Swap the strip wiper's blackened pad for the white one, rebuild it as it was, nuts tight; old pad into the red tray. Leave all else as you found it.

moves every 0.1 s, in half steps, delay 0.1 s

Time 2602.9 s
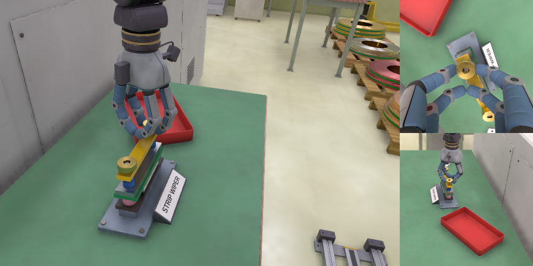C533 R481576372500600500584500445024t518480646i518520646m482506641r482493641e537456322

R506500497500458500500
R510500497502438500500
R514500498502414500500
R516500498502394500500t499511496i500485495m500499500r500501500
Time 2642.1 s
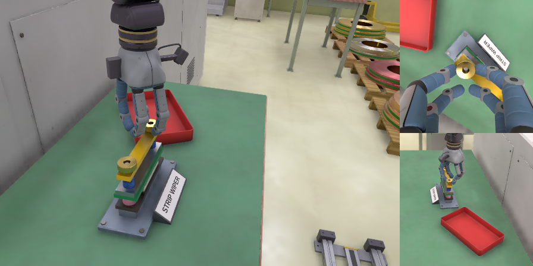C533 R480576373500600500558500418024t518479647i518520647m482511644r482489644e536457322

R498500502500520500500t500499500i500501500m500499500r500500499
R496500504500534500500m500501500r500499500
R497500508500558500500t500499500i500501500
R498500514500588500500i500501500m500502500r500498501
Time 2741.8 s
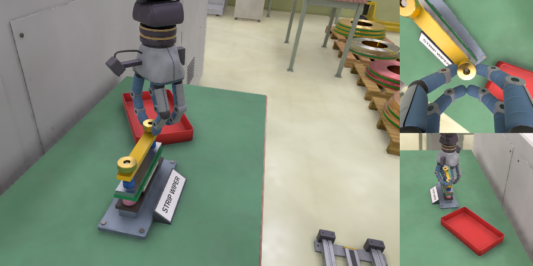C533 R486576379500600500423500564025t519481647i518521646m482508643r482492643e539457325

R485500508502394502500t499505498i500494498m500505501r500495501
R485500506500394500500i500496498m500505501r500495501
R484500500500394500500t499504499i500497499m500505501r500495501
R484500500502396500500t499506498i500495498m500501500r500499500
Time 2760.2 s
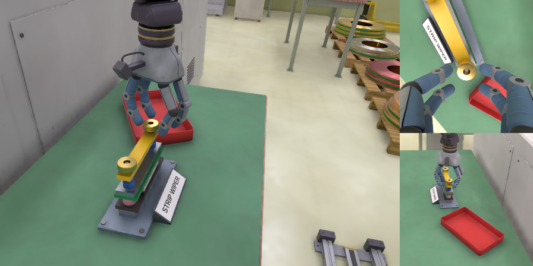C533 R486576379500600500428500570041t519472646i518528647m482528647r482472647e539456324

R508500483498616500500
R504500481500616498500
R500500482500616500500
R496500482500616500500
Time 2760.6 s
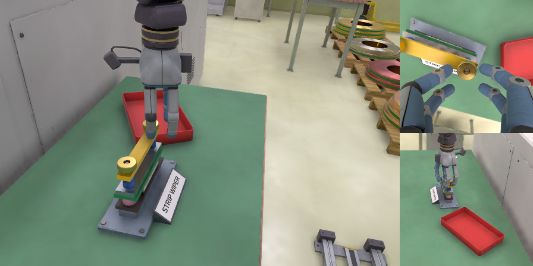C533 R488576376500600500501500600041t519472646i518528647m482528647r482472647e540455322

R494500485498616500500
R490500485498616500500
R488502487498616500500
R485500490500616500500
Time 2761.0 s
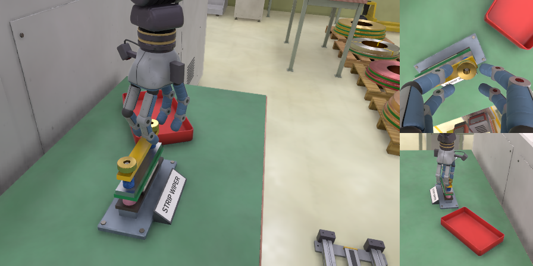C533 R486576372500600500574500568041t519472646i518528647m482528647r482472647e540455321

R483500494498616500500
R484500498498616500500
R484502502498616500500
R482500504500616498500
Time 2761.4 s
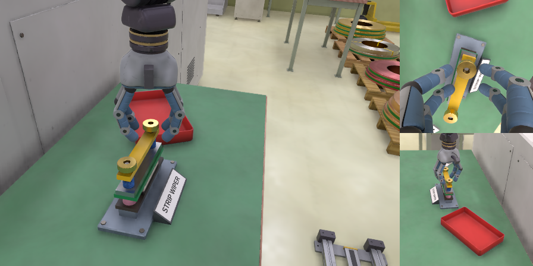C533 R483576371499600500600501493041t519472646i518528647m482528647r482472647e538455321

R486500504500592498500
R492500501500548500500
hold
R500500500
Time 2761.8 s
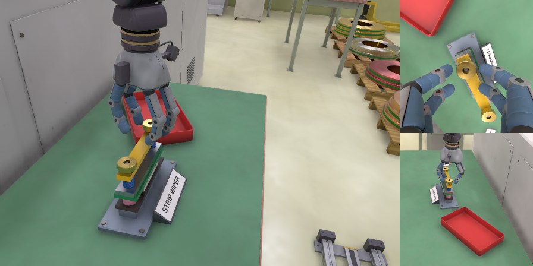C533 R481576372500600500583500445041t519472646i518528647m482528647r482472647e537456321

hold
Rt500503500i500496500m500496500r500504500
Rt500507500i500494500m500494500r500505500
Rt500510500r500505500
Rt500505500i500494500m500494500r500505500
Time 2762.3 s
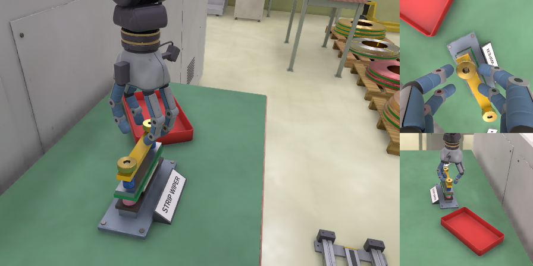C533 R481576372500600500583500445035t519475646i518526647m482526647r482475647e537456321

Rt500504500i500494500m500494500r500505500
Rt500502499i500497499m500497499r500503499
Rt500507498i500491497m500492497r500508497
Rt500511496i500485494m500488495r500513495
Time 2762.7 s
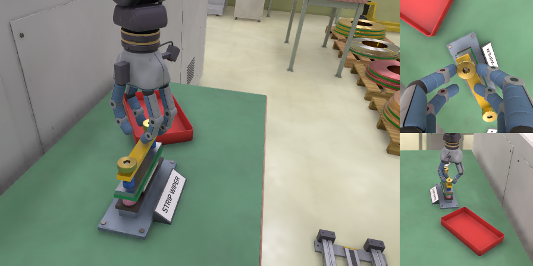C533 R481576372500600500583500445027t519479647i518522647m482519646r482480646e537456321

R502500500500496500500t500513496i500483494m500486495r500513495
R502500500500486500500t500513495i500482493r500510496
R504500498500470500500t500513495i500483494r500505498
R508500497500450500500t500513496r500502500
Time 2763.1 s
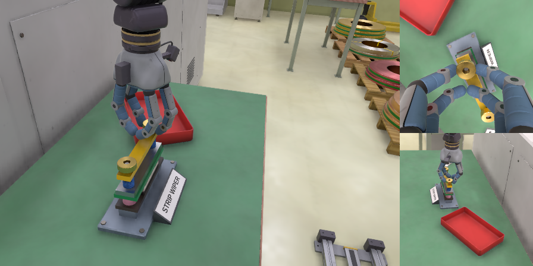C533 R481576372500600500586500448024t519480646i518520646m482507642r482492641e537456321

R512498497500426500500t500512496i500484494m500499499r500501500
R516498498500402500500t499511496i500485495m500499500
R518500500502388500500t499511496i500486495m500501500r500500501
R518500502502382500500t499510497i500487496m500502501r500498501
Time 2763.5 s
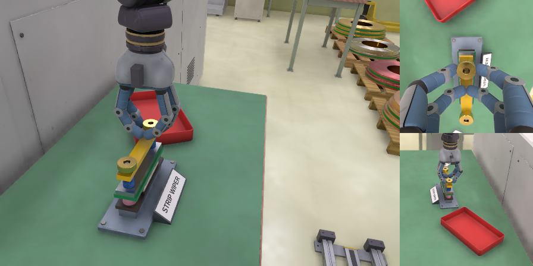C533 R483576372500600500600500504024t519480647i518520646m482507642r482493642e539455321

R517500506502380500500t499509497i500489496m500502501
R513500511500380500500t499509497i500489497m500503501r500497501
R512500513500382500500t499508497i501490497m500503501r500497501
R508500515500382500500t499507498m500503501r500497501
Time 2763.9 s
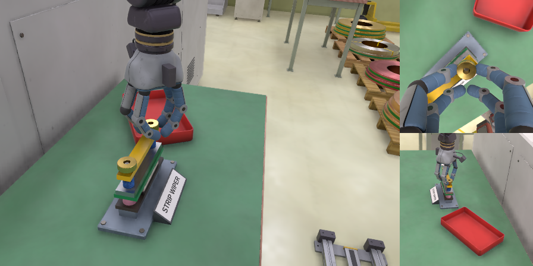C533 R487576373500600500565500576025t519480647i518521647m482509643r482490643e540455321

R506500517502380500500i501489497
R502500518502380502500t500508497i501487496m500499500r500501500
R500500516500382500500t500509497i501487496m500498499r500502499
R498500516500382500500i501488496
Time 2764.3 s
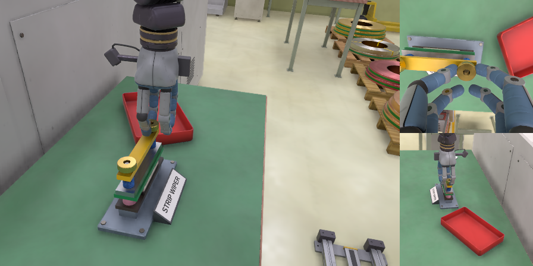C533 R488576376500600500488500599024t519481647i518521647m482511643r482489644e540455323

R492500515502380500500i501488496m500499500
R492498515502380500500
R487500512502380500500i501489497m500501501r500499501
R483500508500382500500
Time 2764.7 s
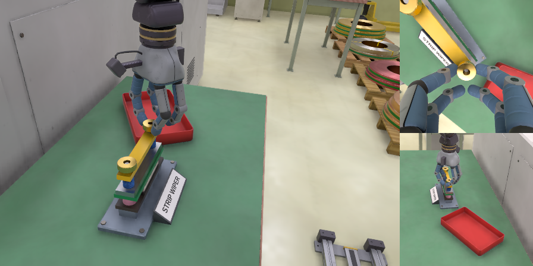C533 R486576379500600500419500558024t520481647i518521647m482509643r482490643e538457325

R483498508500382500500t499507498i501490497
R482500504502382500500i501490497m500502500r500498500
R482498500502380502500t499506498i501492498m500503501r500498501
R481500496502380502500i501493498m500503501r500497501
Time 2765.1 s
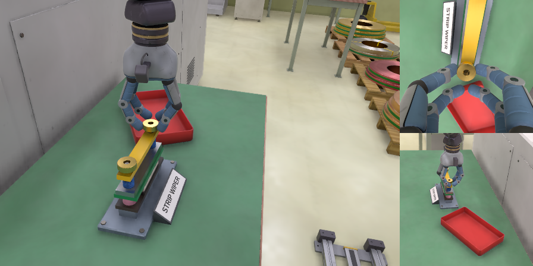C533 R483576380500600500402500480024t519480647i518521647m482511644r482488644e537458326

R483500490500382500500t499505498i502494498m500503501r500497501
R484500488502382500500t499506498i502493498m500501500r500499500
R488500483500382500500t499508497i502491497m500499499r500501499
R492498483500380502500t499511496i502488496m500495498r500505498
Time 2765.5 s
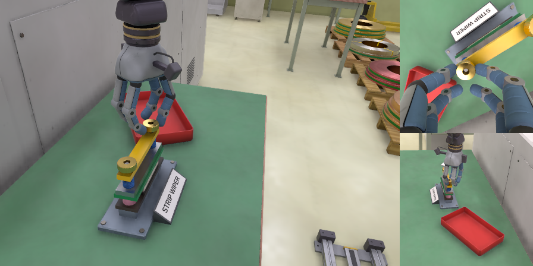C533 R480576378500600500449500414025t519479647i518520647m482513644r482486645e535458325

R496500482500380502500t499513495i502486495m500493497r500507497
R500498482502382502500t499514495i502485494m500493497r500507497
R498500482502394500500t499513495i502485495
R502500486502416500500t499512496i502486495m500498500r500502500
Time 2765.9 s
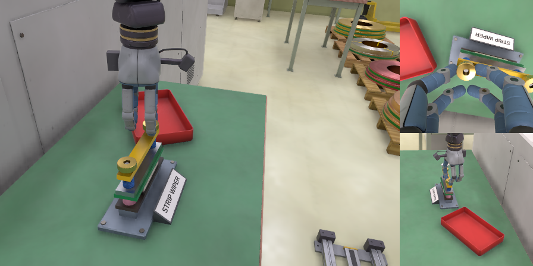C533 R479576375500600500528500404024t519480647i518520646m482507642r482492642e536457323

R503500492500444500500i502486496m500500501r500500501
Ri502487496
R502500498500492500500t499511496i502488496m500501500r500499500
Rt499509497i502489497m500502501r500498501
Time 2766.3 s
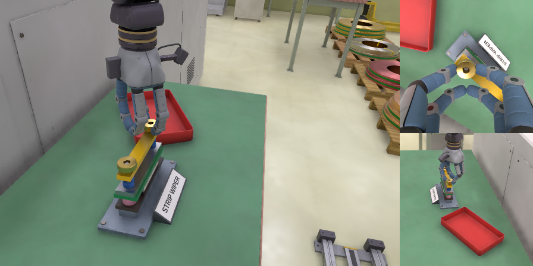C533 R479576373500600500558500418024t519480647i518520646m482507643r482492643e536457322

Rt500508497i502491497m500504501r500496501
R500500500500504500500t500504499i501495499m500501501r500499501
R500500500498510500500t500501500i500500501m500499499r500501499
R498500502498520500500t499500500i500501500m500498499r500502499
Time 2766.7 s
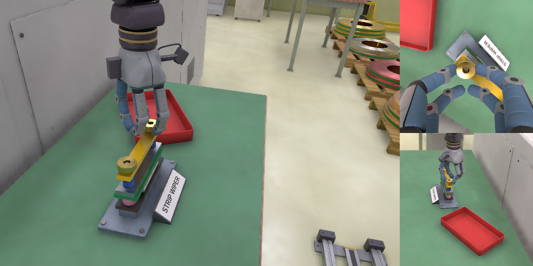C533 R480576373500600501557501418025t519479647i518520647m482510643r482490643e536457322

R496500504500534500500t500500499m500499499r500501499
R497500508500558500500t500500499i500501499m500501500r500499500
R497500512500586500500t500499499i500501499m500502500r500498500
R500500516498606500500t500496500i500505500m500506501r500494501
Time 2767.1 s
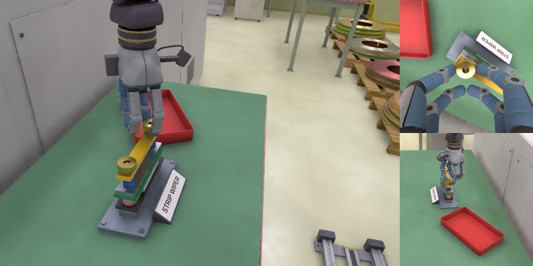C533 R479576374500600500529500404028t518477647i518522646m482509642r482491643e536457323

R500500516498612500500t500492500i500508500m500515503r500486503
R504500518498614498500i500506500m500516503r500485503
R508502515500614498500t500497500i500503500m500513503r500488503
R512502515500614500500t500501500r500493501
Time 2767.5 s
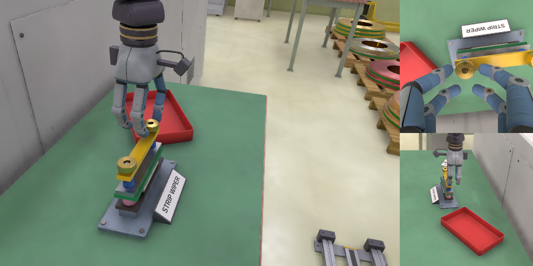C533 R479576378500600500453500412042t518470647i518528646m482522645r482478645e535458325

R514500513500612500500m500504501r500496501
R515500508498612500500
R515500504498614500500
R516500502500614500500r500499500
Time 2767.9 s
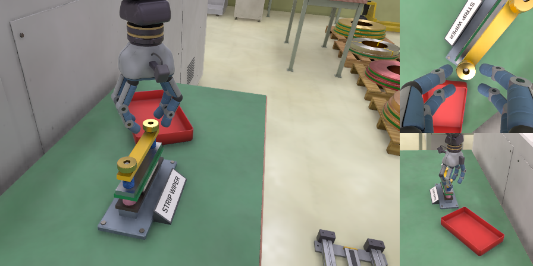C533 R482576380500600500404500472041t518472647i518528646m482527646r482473646e537458326

R518500500500614500500
R518500496498612500500
R515500492498612500500
R513500488498612498500
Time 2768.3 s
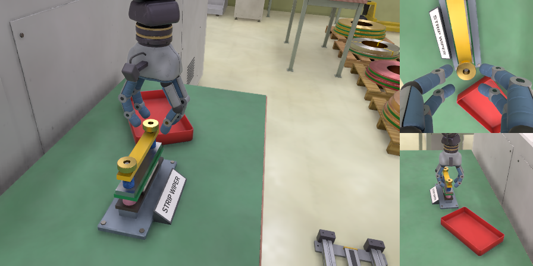C533 R486576380500600500413500549041t518472647i518528646m482527646r482472646e539457325

R511500487500614498500
R507500489500590500500
R503500494500548500500
hold
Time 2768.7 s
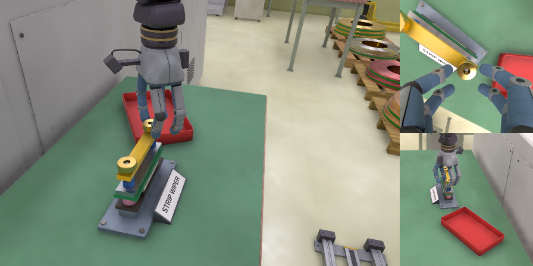C533 R487576377500600500459500591041t518472647i518528646m482527646r482472646e540456324

hold
hold
Rt500504500i500497500m500497500r500503500
Rt500507500i500494500m500495500r500507500
Rt500505500i500490500r500505500
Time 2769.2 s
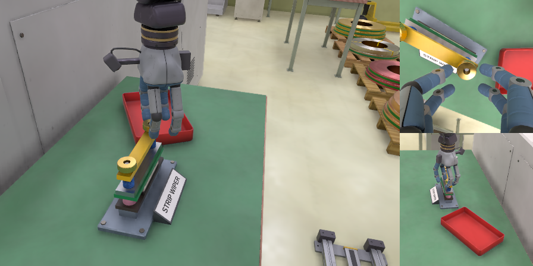C533 R488576377500600500465500594038t518474647i518527646m482526646r482473646e540456324

Rt500505500i500496500m500495500r500505500
Rt500505500i500496500m500495500r500505500
Rt500504500i500501500m500495500
Rt500503498i500493498m500496498r500505498
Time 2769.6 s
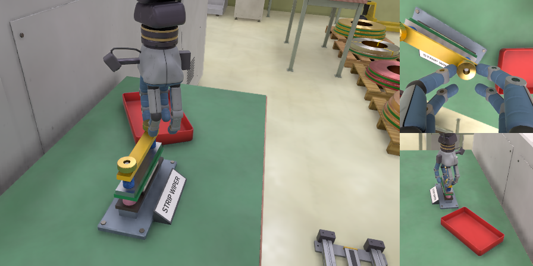C533 R487576377500600500465500594028t518479647i518523647m482521646r482479646e540456324

Rt500506497i500487496m500492497r500508497
Rt500509496i500483494m500489495r500512495
hold
R500500500500494500500t500511497i500483495m500492498r500507498
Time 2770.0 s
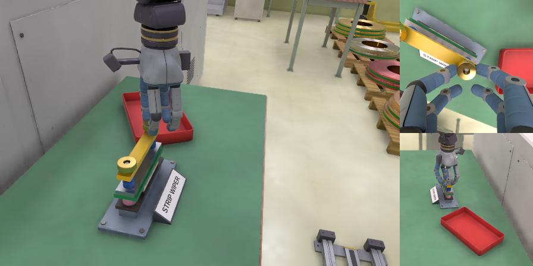C533 R487576377500600500465500594025t518480646i518521646m482511643r482489643e540456324

R500500502500486500500
R498500504500470500500m500498500
R497500506500450500500i500483494
R493500509500426500500
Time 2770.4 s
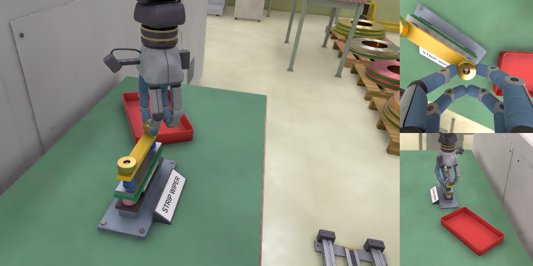C533 R487576378500600500452500588024t519480646i518521646m482507642r482493642e539456324

R489500511500404500500t500509497i500486495m500501500r500499500
R485500510500388502500t499508498i500487496m500502501r500498501
R485500508502382502500t499507497i500488496m500503501r500497501
R485498506502382502500t499507498i500490497m500503501
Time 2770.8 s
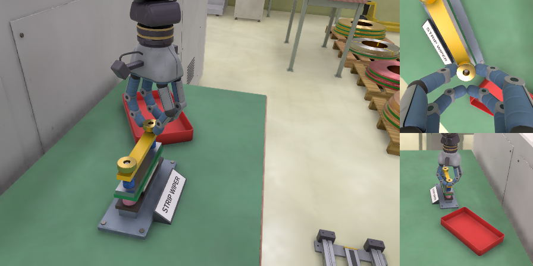C533 R485576379500600499407500538024t520480647i518520646m482508643r482492643e538457325

R482500502502382500500i500491497m500503501r500497501
R482498500502382500500i501490496m500501500r500499500
R483500496502382500500t499509497i501488497m500499500r500501500
R485500492502384500500i501489497m500499500
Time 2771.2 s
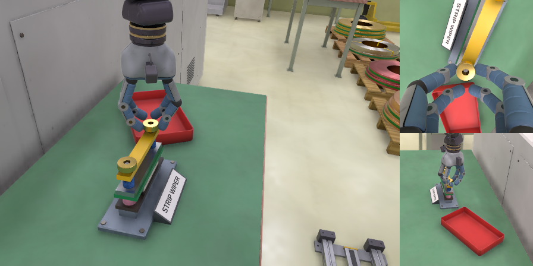C533 R482576380500600500409500458024t519480647i518520646m482511643r482489643e536458326

R485500490500384502500t499510496i501487496m500497499r500503499
R490500485500382500500t499508497i501489497m500501500r500499500
R492498483502382502500t499509497i501489496m500500499r500499500
R496500482502382500500t499507498i501491497m500502501r500498501
